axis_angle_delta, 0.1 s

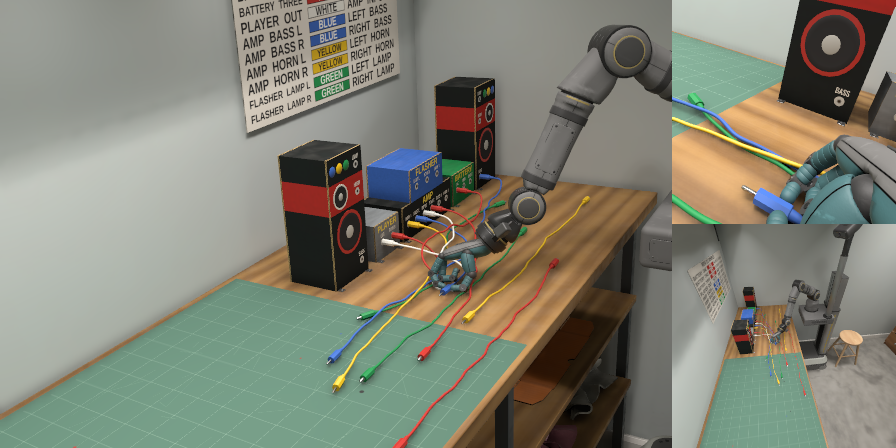R 468 367 -1, 1 53 -84, 100 4 4, 1, tips 15 29 89, 15 50 90, 6 36 56. Base. Camera -145 1584 664, 54 -77 -35, -83 -55 -7

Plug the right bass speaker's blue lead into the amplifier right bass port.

position: -0.2 -0.1 0.5; rotation: -0.20 0.88 0.42 0.3; gripper: 0.0; thumb: 0.0 0.5 -0.2; index: 0.1 -0.5 -0.1; middle: 0.0 0.0 -0.2
base: 0.0 0.0 0.0
